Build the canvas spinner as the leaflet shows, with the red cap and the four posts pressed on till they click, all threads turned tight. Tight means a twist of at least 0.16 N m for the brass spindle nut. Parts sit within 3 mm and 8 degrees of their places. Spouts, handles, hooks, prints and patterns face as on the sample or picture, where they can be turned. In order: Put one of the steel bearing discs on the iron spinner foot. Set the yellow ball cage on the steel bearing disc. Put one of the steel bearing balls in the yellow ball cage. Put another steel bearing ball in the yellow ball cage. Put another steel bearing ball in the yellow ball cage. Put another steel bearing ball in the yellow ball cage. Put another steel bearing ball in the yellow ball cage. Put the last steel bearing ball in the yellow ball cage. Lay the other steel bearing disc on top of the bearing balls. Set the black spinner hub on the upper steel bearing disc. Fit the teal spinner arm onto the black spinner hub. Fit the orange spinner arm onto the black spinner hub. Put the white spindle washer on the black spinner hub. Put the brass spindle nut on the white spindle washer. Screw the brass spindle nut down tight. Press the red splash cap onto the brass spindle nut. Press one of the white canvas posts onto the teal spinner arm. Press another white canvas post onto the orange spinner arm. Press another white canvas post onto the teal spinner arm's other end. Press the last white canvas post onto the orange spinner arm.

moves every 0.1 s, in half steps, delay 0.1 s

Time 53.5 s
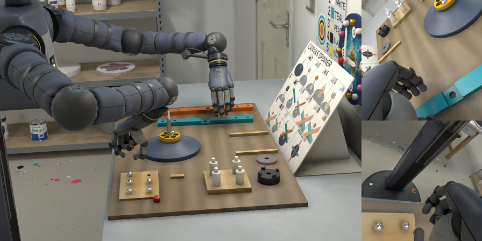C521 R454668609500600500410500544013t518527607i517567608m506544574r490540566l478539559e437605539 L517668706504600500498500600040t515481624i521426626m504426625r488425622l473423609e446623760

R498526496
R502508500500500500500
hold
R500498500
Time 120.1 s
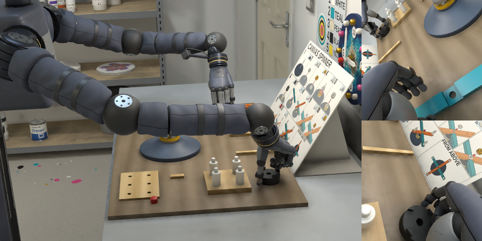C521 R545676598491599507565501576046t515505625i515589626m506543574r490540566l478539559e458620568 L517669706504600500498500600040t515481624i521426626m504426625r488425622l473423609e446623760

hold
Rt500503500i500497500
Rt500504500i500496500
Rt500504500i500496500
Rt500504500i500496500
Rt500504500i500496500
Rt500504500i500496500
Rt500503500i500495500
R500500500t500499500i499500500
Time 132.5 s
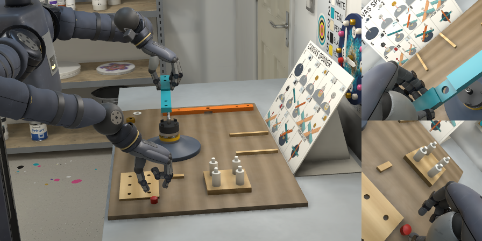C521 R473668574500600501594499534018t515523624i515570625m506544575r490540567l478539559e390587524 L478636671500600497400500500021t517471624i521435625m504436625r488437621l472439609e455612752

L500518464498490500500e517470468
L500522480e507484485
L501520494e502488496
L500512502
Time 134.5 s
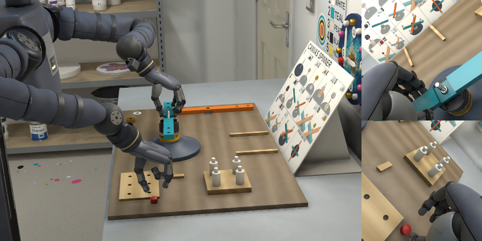C521 R473668574500600501594499534018t515523624i515570625m506544575r490540567l478539559e390587524 L479655664500600498400500500021t515471624i521435625m504435625r487435622l472439609e457611746

hold
hold
L500498500
hold
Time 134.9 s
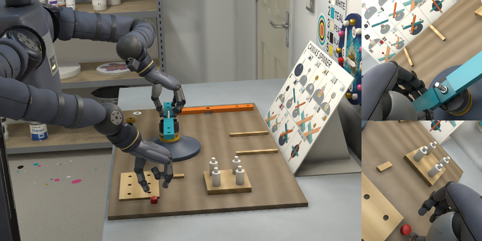C521 R473668574500600501594499534018t515523624i515570625m506544575r490540567l478539559e390587524 L479654664500600498400500500021t515471624i521435625m504435625r487435622l472439609e457611747

hold
L498500502
L496500502
L494500501
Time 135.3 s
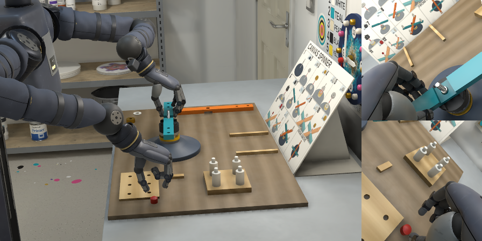C521 R473668574500600501594499534018t515523624i515570625m506544575r490540567l478539559e390587524 L479654664500600498400500500021t515471624i521435625m504435625r487435622l472439609e457611747

hold
hold
L496498498
L498498498
Lt503452472m501519491
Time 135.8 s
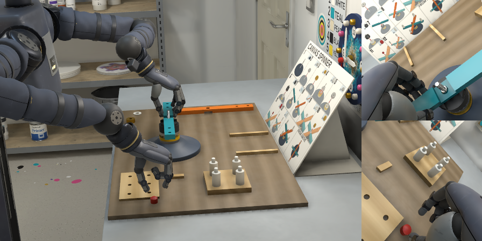C521 R473668574500600501594499534018t515523624i515570625m506544575r490540567l478539559e390587524 L479654664500600498400500500021t515471624i521435625m504435625r487435622l472439609e457612746

hold
hold
L498500500
hold
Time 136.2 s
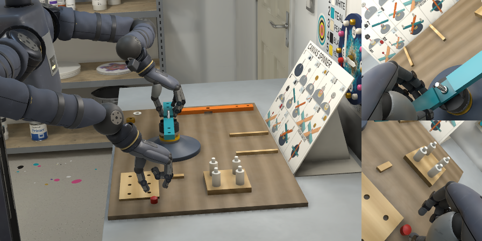C521 R473668574500600501594499534018t515523624i515570625m506544575r490540567l478539559e390587524 L479654664500600498400500500021t515471624i521435625m505435625r487435622l472439609e457612746

hold
hold
L500498500
L502498500
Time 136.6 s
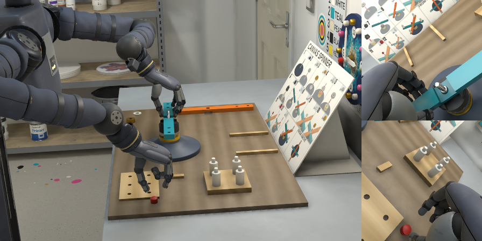C521 R473668574500600501594499534018t515523624i515570625m506544575r490540567l478539559e390587524 L479655664500600498400500500021t515471624i521435625m505435625r487435622l472439609e457612747

hold
L500498500500500500500
L498500502
L496500502
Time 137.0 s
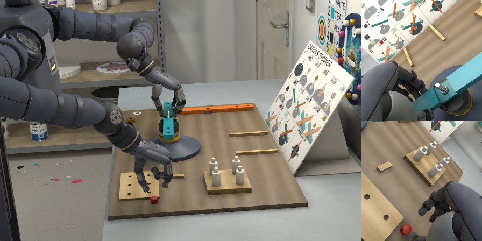C521 R473668574501600501594499534018t515523624i515570625m506544575r490540567l478539559e390587524 L479654664500600498400500500021t515471624i521435625m505435625r487435622l472439609e457612747

L494500501e500496500
L494498499e502492498
L494498499
hold
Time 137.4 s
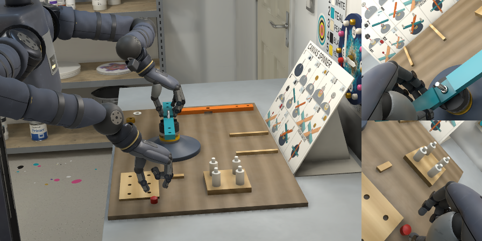C521 R473668574500600501594499534018t515523624i515570625m506544575r490540567l478539559e390587524 L479654664500600498400500499021t515471624i521435625m505435625r487436622l472439609e458611747

L498500496
L500500496
L498498498
L498498500
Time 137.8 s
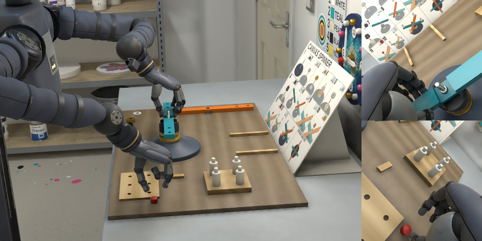C521 R473668574500600501594499534018t515523624i515570625m506544575r490540567l478539559e390587524 L479655664500600498400500499021t515471624i521435625m505435625r487436622l472439609e458611746

hold
hold
Lt504452473
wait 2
L500500500
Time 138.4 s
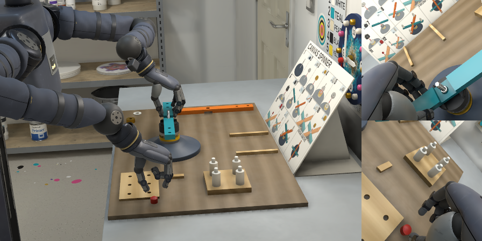C521 R473668574500600501594499534018t515523624i515570625m506544575r490540567l478539559e390587524 L479654664500600498400500500021t516471624i521435625m505435625r487436622l472439609e458611747

L504500500
hold
hold
L498498502
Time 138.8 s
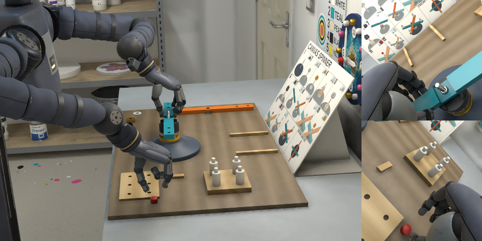C521 R473668574501600501594499534018t515523624i515570625m506544575r490540567l478539559e390587524 L480655664500600498400500500021t515471624i521435625m505435625r487436622l472439609e457611747

L494498503
L494500501
L494500499
hold
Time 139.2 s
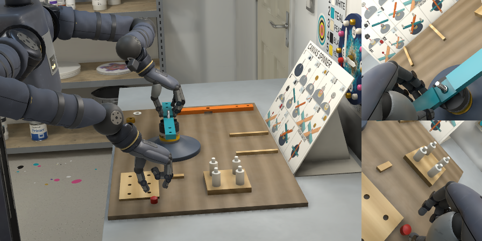C521 R473668574500600501594499534018t515523624i515570625m506544575r490540567l478539559e390587524 L479655665500600498400500500021t516471624i521435625m505436625r488436622l472439609e457611747

hold
L498500496
L500500496
hold
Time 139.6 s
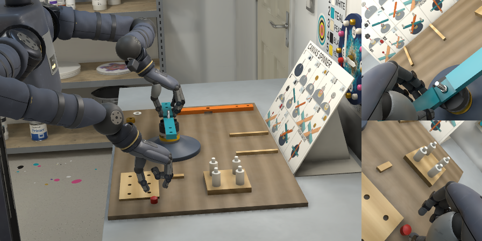C521 R473668574500600501594499534018t515523624i515570625m506544575r490540567l478539559e390587524 L479655664500600498400500499021t516471624i521435625m505436625r488436622l472439609e458611746

L500498498
hold
hold
hold
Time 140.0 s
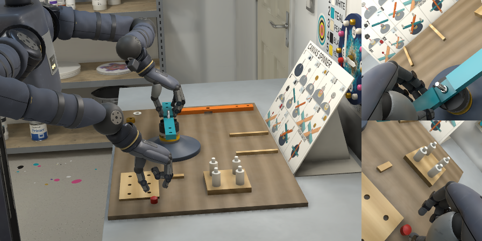C521 R473668574501600501594499534018t515523624i515570625m506544575r490540567l478539559e390587524 L479654664500600498400500500021t516471624i521435625m505436625r488436622l472439609e457611746

L498502500
L498506500
L498506498
L500506498t501462482i499524491m500514494r501506498
